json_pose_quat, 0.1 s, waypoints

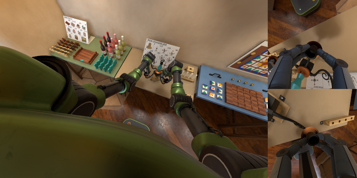R 667 -111 1010, -3 -29 -96, -8 -95 29, 18, tips 0 -20 144, 12 19 147, -12 11 145. L 670 120 1009, -15 -24 -96, 47 84 -28, 20, tips 0 20 145, 12 -15 146, -12 -20 146. Base. Camera 93 24 1827, 39 16 -91, 38 -92 0
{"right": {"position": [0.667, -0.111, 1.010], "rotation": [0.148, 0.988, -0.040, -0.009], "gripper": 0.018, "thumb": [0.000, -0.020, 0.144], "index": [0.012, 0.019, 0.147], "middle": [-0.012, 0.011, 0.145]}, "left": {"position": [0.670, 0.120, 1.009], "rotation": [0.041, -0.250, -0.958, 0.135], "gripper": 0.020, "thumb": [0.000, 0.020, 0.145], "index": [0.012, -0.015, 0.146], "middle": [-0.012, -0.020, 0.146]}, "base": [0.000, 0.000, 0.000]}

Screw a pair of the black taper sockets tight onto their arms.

{"right": {"rotation": [0.148, 0.988, -0.042, -0.008], "gripper": 0.023, "thumb": [0.000, -0.023, 0.144], "index": [0.012, 0.022, 0.147], "middle": [-0.012, 0.015, 0.145]}, "left": {"position": [0.670, 0.117, 1.010], "rotation": [0.039, -0.254, -0.956, 0.141], "gripper": 0.025, "thumb": [0.000, 0.023, 0.145], "index": [0.012, -0.018, 0.146], "middle": [-0.012, -0.023, 0.147]}, "base": [0.001, 0.000, 0.000]}
